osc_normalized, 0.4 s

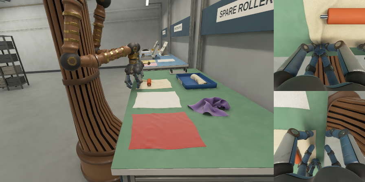R 320 -68 847, -3 12 -99, -70 71 11, 62, tips 0 -41 179, 41 0 179, 0 41 178, -41 0 179. L 334 102 841, -1 0 -100, 70 -72 -1, 10, tips 0 23 177, 12 3 177, 2 -7 182, -5 6 182. Base. Camera 433 -1133 1186, -9 93 -34, 100 7 -7

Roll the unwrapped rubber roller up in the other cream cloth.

[-0.002, -0.001, -0.034, 0.010, 0.001, 0.000, 0.36, 0.000, 0.000, 0.000, 0.000, 0.000, 0.000, 0.000, 0.000, 0.000, 0.000, 0.000, 0.000, 0.000, 0.000, 0.000, 0.000, 0.000, 0.000, 1.00, 0.000, 0.000, 0.000, 0.000, 0.000, 0.000, 0.000, 0.000, 0.000, 0.000, 0.000, 0.000, 0.000, 0.000, 0.000]
